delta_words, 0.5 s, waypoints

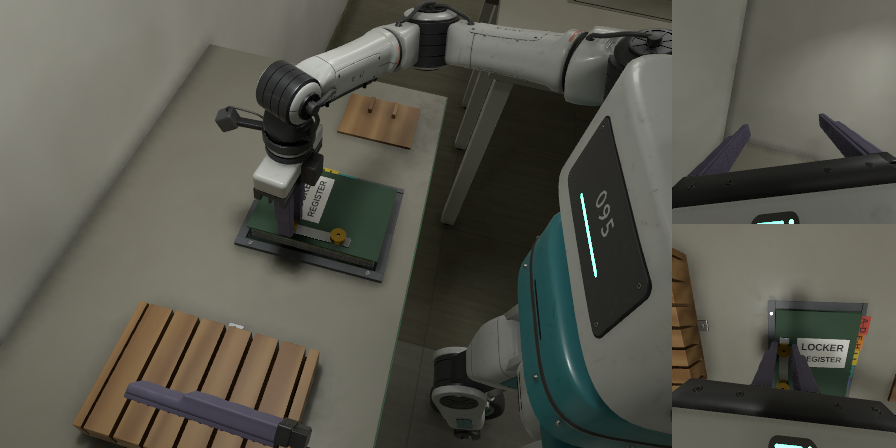R -30 672 488, 0 100 0, 37 0 93, 23. L -136 438 67, -95 4 29, 25 -44 86, 128. Base. Camera 735, 5 81 58, 100 -6 0

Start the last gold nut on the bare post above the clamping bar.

R down 1 away 1 cw 65 close 23 L right 0 tipaway 0 B500500500
